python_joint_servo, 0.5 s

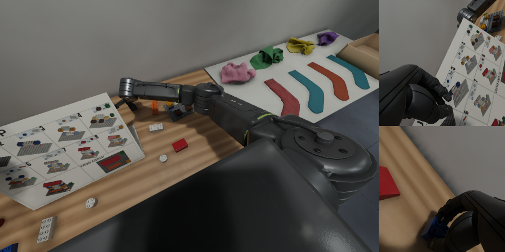R joints 64 7 -75 68 34 -64 49, 621 51 45, 0 0 -100, 97 25 0, 26, tips 13 19 104, 20 58 105, 6 58 105, -8 34 51, -17 33 46. L joints 105 99 -78 119 109 -79 -10, 378 381 317, 0 0 -100, -83 56 0, 3, tips 12 -31 105, 20 -47 106, 5 -47 105, -8 -34 56, -18 -32 50. Torso joints 665. Base. Camera 113 -27 559, 45 -23 -86, -45 -90 0
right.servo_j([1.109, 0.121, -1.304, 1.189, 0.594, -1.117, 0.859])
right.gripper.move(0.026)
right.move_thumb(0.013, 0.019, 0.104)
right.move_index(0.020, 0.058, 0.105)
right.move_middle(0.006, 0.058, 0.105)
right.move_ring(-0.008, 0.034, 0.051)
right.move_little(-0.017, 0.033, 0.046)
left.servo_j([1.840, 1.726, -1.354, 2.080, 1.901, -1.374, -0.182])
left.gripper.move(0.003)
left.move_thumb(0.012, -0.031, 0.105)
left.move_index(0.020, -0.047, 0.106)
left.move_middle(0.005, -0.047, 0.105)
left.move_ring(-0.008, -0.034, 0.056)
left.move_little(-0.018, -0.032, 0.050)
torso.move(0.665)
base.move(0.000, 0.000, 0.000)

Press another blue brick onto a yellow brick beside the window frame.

right.servo_j([1.146, 0.539, -1.301, 1.729, 0.695, -1.277, 0.978])
right.gripper.move(0.011)
right.move_thumb(0.016, 0.045, 0.095)
right.move_index(0.019, 0.044, 0.101)
right.move_middle(0.005, 0.044, 0.100)
right.move_ring(-0.009, 0.034, 0.048)
right.move_little(-0.017, 0.034, 0.043)
left.servo_j([1.840, 1.726, -1.354, 2.078, 1.901, -1.375, -0.184])
left.move_thumb(0.012, -0.032, 0.105)
left.move_little(-0.018, -0.032, 0.051)
